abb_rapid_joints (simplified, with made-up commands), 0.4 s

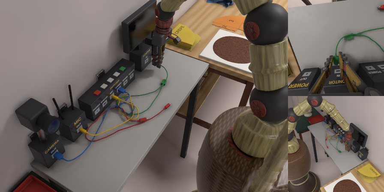R joints 28 27 18 97 4 34 -27, 567 -268 62, 8 0 -100, 6 100 0, 20. Torso joints 225. Base. Camera 49 683 910, 38 -60 -71, -85 -53 0
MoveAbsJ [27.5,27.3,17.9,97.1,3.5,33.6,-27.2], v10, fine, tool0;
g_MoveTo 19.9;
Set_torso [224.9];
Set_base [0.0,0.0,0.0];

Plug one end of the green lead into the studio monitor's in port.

MoveAbsJ [26.5,29.4,17.5,94.5,3.8,34.4,-29.6], v60, fine, tool0;
g_MoveTo 0.0;
